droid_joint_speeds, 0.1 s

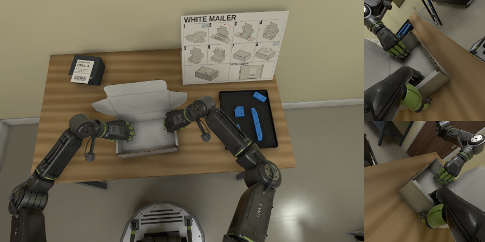R joints 60 35 -62 78 95 -73 -71, 518 -121 25, 14 3 -99, -20 98 0, 5, tips 15 38 123, 21 59 124, 4 57 124, -12 59 121, -28 58 109. L joints 48 30 -47 92 70 -81 -46, 491 102 22, 11 12 -99, -5 99 12, 36, tips 14 -22 124, 21 -72 126, 4 -72 125, -12 -73 121, -27 -75 109. Torso joints 426. Base. Camera 207 -127 938, 35 -3 -93, -7 -100 0

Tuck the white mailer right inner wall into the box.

[0.00, 0.00, 0.00, 0.00, 0.00, 0.00, 0.00, 1.00, 0.000, 0.000, 0.000, 0.000, 0.000, 0.000, 0.000, 0.000, 0.000, 0.000, 0.000, 0.000, 0.000, 0.000, 0.000, 0.00, 0.00, 0.00, 0.00, 0.00, 0.00, 0.00, 0.60, 0.000, 0.000, 0.000, 0.000, 0.000, 0.000, 0.000, 0.000, 0.000, 0.000, 0.000, 0.000, 0.000, 0.000, 0.000, 0.000, 0.000, 0.000, 0.00]
